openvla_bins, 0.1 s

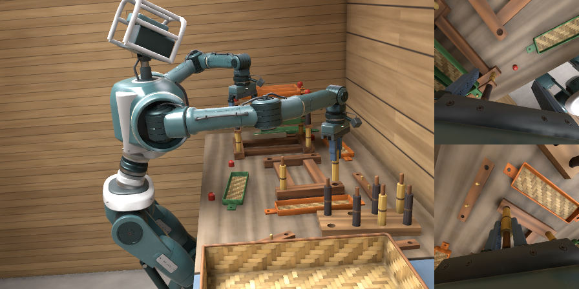R 398 39 1512, 8 95 31, -68 28 -68, 21. L 107 -122 1802, 7 94 32, -74 26 -61, 110. Base. Camera 1478, -8 -95 -31

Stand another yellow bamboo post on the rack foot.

128 130 129 128 128 128 1 128 128 128 128 128 128 255 128 128 128
